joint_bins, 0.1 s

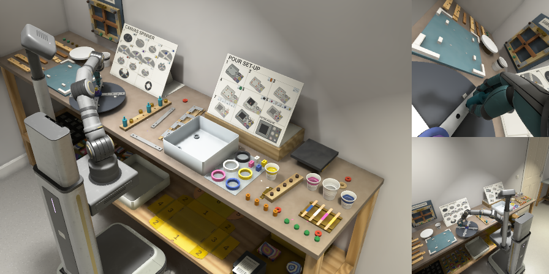R joints -74 36 -39 68 35 48 -22, 416 459 938, 0 0 -100, 59 81 0, 15, tips 13 26 105, 20 54 105, 5 53 105. Torso joints 418. Base. Camera -862 -1423 2248, 60 52 -61, 66 -75 -1

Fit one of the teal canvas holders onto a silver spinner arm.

129 129 129 127 129 127 127 2 128 128 128 128 128 128 128 128 128 128 128 128 128
